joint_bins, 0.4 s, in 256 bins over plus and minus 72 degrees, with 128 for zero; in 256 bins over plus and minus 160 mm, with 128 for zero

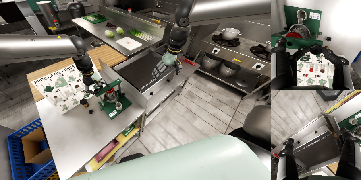R joints -41 138 42 107 -69 29 56, 513 -302 332, 0 0 -100, 0 100 0, 126, tips 0 -75 145, 23 74 147, 0 74 147, -23 74 147. L joints 111 20 -121 88 -68 20 98, 580 132 227, -1 1 -100, -52 85 1, 27, tips 0 24 144, 23 -85 142, 0 -21 146, -23 -84 143. Torso joints 856. Base. Camera 130 -20 727, 61 -15 -78, -24 -97 0

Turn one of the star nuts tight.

128 128 128 128 128 128 128 255 128 128 128 128 128 128 128 128 128 128 128 128 137 124 114 131 142 136 45 26 128 130 129 128 131 130 128 127 129 128 131 129 127 128 128 128
